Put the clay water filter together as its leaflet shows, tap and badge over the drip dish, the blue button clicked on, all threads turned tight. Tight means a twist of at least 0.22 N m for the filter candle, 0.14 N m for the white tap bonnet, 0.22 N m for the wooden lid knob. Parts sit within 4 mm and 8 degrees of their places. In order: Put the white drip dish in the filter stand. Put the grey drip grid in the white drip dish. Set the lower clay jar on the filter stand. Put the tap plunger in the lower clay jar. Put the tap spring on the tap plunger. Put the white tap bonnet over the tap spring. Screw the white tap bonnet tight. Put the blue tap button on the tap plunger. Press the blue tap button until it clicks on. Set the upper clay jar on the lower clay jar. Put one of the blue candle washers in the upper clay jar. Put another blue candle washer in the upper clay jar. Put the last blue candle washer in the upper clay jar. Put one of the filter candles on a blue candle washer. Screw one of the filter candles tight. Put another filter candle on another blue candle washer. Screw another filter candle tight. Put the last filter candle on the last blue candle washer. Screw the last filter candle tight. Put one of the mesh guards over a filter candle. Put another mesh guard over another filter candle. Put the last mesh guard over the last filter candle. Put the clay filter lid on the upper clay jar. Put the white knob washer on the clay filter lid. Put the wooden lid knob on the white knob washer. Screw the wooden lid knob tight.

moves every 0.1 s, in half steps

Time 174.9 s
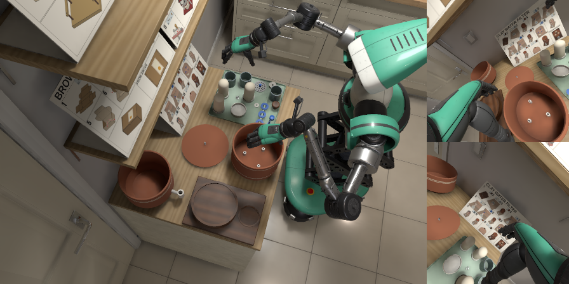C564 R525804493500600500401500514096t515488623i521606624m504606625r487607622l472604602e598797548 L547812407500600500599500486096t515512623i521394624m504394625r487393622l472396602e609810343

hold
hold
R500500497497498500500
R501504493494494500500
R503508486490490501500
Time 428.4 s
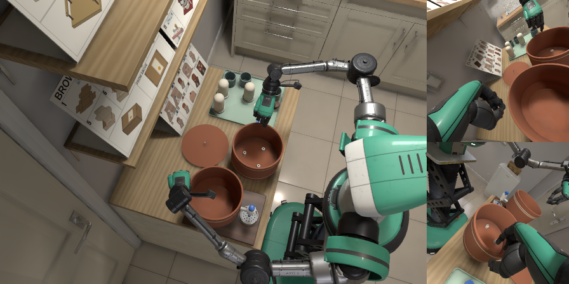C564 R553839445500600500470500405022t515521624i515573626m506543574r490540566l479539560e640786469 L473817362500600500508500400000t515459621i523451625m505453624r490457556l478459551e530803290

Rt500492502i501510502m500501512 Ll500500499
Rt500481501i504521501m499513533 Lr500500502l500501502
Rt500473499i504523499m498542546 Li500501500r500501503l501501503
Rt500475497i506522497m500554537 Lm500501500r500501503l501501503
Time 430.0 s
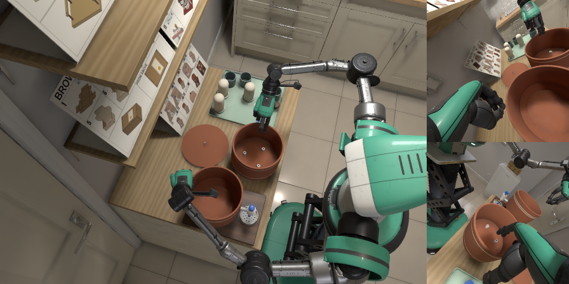C564 R553839445501600500470500405085t515498624i523597626m506600625r490540566l479539560e640786469 L476818364500600500507500400000t515459622i524450625m505452624r490458558l478459553e530804290

R500496500t500513500i500492499m500487500 L582510540500512500500t499515502i502482502m500484502r500501505l501502506
Rt500513500i500491499m500488500 L596510548500514500500t499515502i501483501m501483502l500501505
R503496500t500514500i500489500m500488500 L600512549501516499500i499490500
R503496500t500515500i500488500m500488500 L600512549501516499500t500503501r500500502l500500502
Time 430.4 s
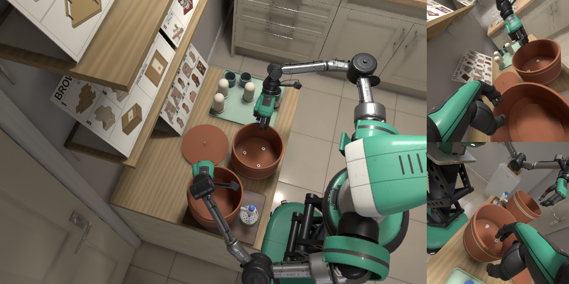C564 R553839445500600500470500405059t515513624i523586625m506586625r490540566l479539560e640786469 L493820372499600500498500400025t514474624i525433626m506434626r490459563l478461558e532812289

R500496500t500512500i500488500m500488500 L599512548500516497500r500500502
R499496499t500509500i500488500m500488500 L600512549499516499500t501499501i500501500r500500502
R500496500t500501500i500489500m500489500 L600514549500514500500i500501500m500500499
R500496500t500501500i500495500m500495500 L599516548500512500500r500501501
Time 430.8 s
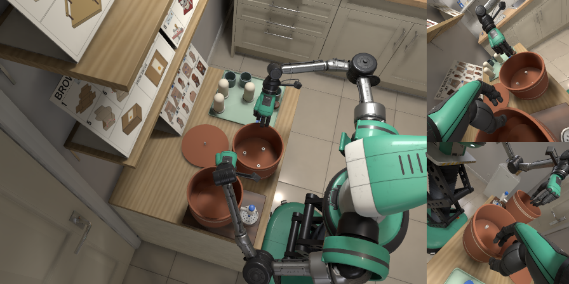C564 R553838445501600500470500405031t515524624i523570625m506570625r490540566l479539560e640785469 L516823384499600500487500401026t515474625i524433626m506432625r490459565l478461560e535817293

R500496500t500498500i501500500m500501500 L599520548501512499500
R500496500t500506499i500498499m500499499r500500499l500500499 L596526545501514499500r500501501
R500496500t500501500i500498500m500498500r500500501l500499500 L582536540501516499500
R500496500t500503500m500498500r499500500 L565546531500518500500
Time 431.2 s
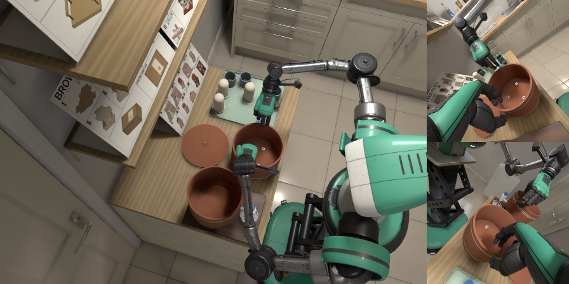C564 R553837445500600500470500405027t515526624i524568625m506568625r490540566l479539559e640785469 L534829393500600500477500403026t515474625i524433625m506432625r490460566l478461560e537822298

R500496500t501509498i499495499m500495499r500500498l500500498 L538550518500516500500
Rt500502500i500499500m500499500r500500499l500501500 L516544507501510499500
Rt500507498i500497499m500496499r500500499l500501499 L503528500501506499500
R500498497t499495501i501502501m500502501r500500502l500500501 L500512497500502500500
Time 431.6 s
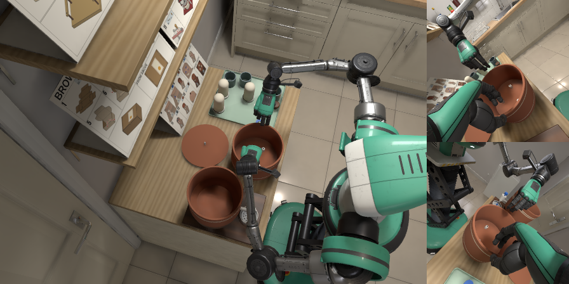C564 R553837445501600500470500405018t515532623i523565625m506565624r490540565l478540559e640785469 L537837394500600500470500405026t515474625i524433625m506432625r490460566l479461560e540826298

Rr500500501
Rm500502501 L500498500
hold
hold
hold
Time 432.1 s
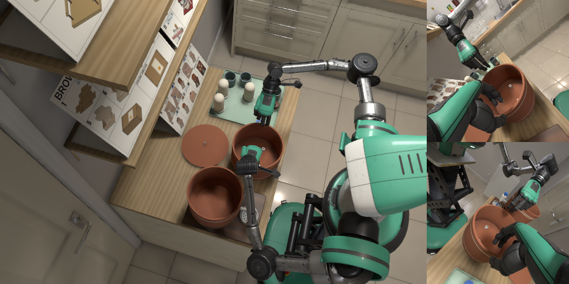C564 R553837445500600500470500405025t514527624i524567626m506567625r490540566l478539559e640785469 L537837394500600500470500405026t515474625i524433625m506432625r490460566l479461560e540826298

R500520497 L499520499500502500500
R499542496500502500500 L497542497
R499558496 L496558496
R499558496e492502503 L494556497
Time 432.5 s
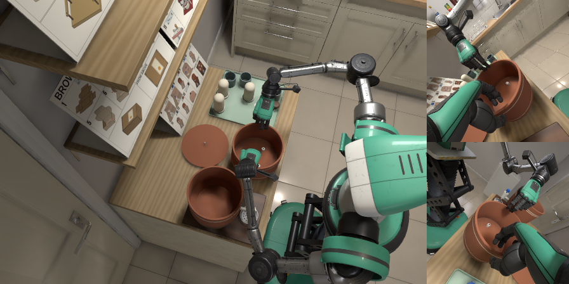C564 R553846444501600500469500405025t514527624i524567626m506567625r490540566l478539559e639786469 L536846394500600500469500405026t515474625i524433625m506432625r490460566l479461560e541829297

R500548497e493498501 L496546499
R500532500 L500534500
R500518500 L501518499
hold
